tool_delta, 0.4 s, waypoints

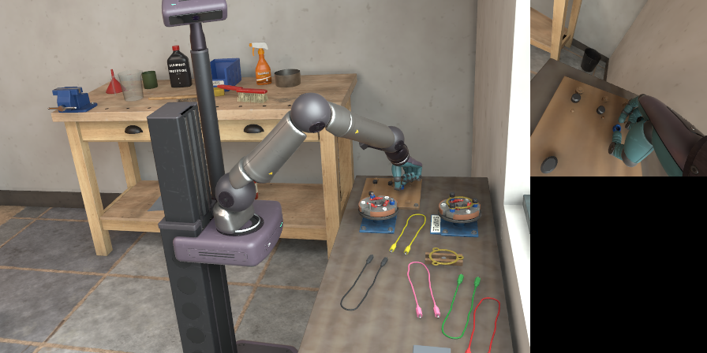R 356 820 1731, 0 100 0, 58 0 81, 8, tips 18 31 106, 18 63 108, 6 44 74, -10 40 66, -21 39 60. Base. Camera 829, -4 39 92, 99 10 0

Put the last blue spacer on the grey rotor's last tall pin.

R500499506500500500495t500502499i500495500m500500500r500500499l500500499 B500500500
